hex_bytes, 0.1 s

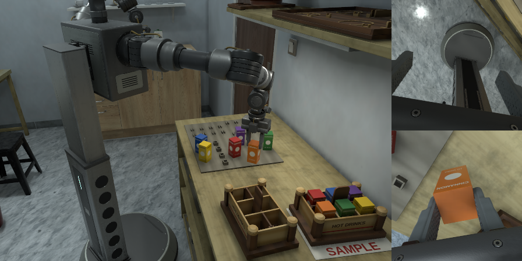R 234 619 1067, 0 100 0, 87 0 -50, 42. L -309 354 1562, 0 100 0, 69 0 -72, 110. Base. Camera 770, -1 46 89, 100 2 0

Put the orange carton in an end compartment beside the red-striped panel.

6F284D7A58018008D3B3B800800800800800800000800800800
